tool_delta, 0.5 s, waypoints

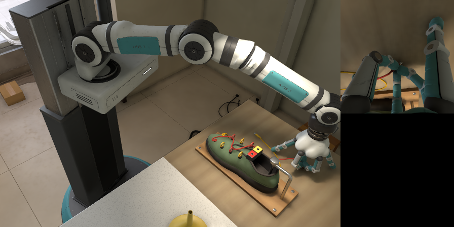R 447 810 606, 1 100 -1, -37 0 -93, 1, tips 0 -8 133, 95 -31 143, 5 4 130, -7 9 134, -97 -31 142. Base. Camera 825, 0 69 73, 100 0 0

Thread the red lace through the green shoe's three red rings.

R494498506500499500499t500506495i505498496m497498498r506493494l498499499 B500500500
